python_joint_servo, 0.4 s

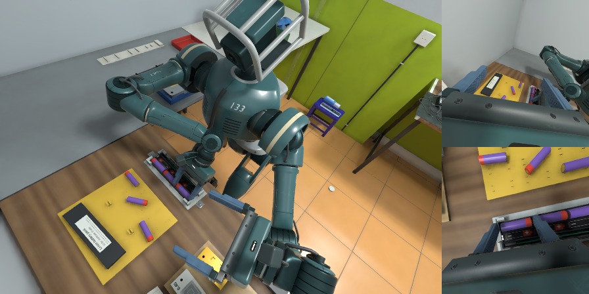R joints 96 -3 -95 115 -113 97 117, 340 83 38, 50 0 -87, 2 -100 1, 70. L joints 50 35 13 99 -72 96 -24, 453 252 305, 28 -95 -16, -96 -29 2, 110. Torso joints 252. Base. Camera 567 331 715, -52 -34 -78, -70 70 16
right.servo_j([1.684, -0.059, -1.651, 2.002, -1.969, 1.687, 2.034])
right.gripper.move(0.070)
left.servo_j([0.874, 0.619, 0.221, 1.734, -1.255, 1.676, -0.425])
left.gripper.move(0.110)
torso.move(0.252)
base.move(0.000, 0.000, 0.000)

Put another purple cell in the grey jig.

right.servo_j([1.697, -0.060, -1.629, 2.011, -1.947, 1.704, 2.037])
right.gripper.move(0.046)
